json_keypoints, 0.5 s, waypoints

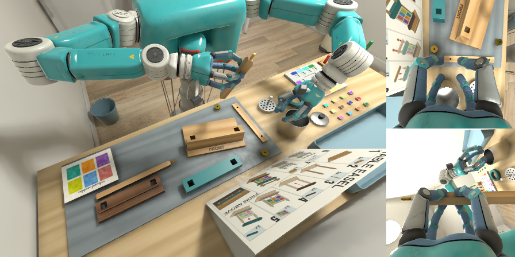R 456 -27 329, 40 91 -14, -88 33 -33, 21, tips 0 -18 122, 18 0 123, 0 17 123, -18 0 122. L 532 138 163, -4 -51 -86, -60 -68 43, 39, tips 0 26 123, 26 0 123, 0 -26 123, -26 0 123. Base. Camera 772 -273 646, -52 19 -83, 37 93 -2
{"right": {"points": [408.4, -135.4, 346.0, 474.2, -33.5, 336.0, 437.6, -19.6, 322.4], "thumb": [0.0, -17.5, 122.0], "index": [18.5, 0.0, 122.7], "middle": [0.0, 17.3, 122.9], "ring": [-17.8, 0.0, 122.1]}, "left": {"points": [537.3, 199.5, 266.2, 514.4, 118.2, 176.0, 549.8, 158.2, 150.4], "thumb": [0.0, 26.2, 122.8], "index": [25.9, 0.0, 122.7], "middle": [0.0, -26.4, 122.9], "ring": [-26.4, 0.0, 122.6]}, "base": [0.0, 0.0, 0.000]}

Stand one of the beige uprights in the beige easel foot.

{"right": {"points": [417.0, -111.7, 309.3, 455.0, 2.5, 319.0, 437.5, 6.8, 299.0], "thumb": [0.0, 6.7, 106.2], "index": [-16.5, 1.0, 97.7], "middle": [1.0, -18.7, 93.9], "ring": [14.1, 1.0, 99.1]}, "left": {"points": [537.6, 199.4, 266.1, 514.7, 118.2, 175.9, 549.9, 158.0, 150.4], "thumb": [0.0, 26.3, 122.8], "index": [26.0, 0.0, 122.7], "middle": [0.0, -26.5, 122.9], "ring": [-26.5, 0.0, 122.5]}}
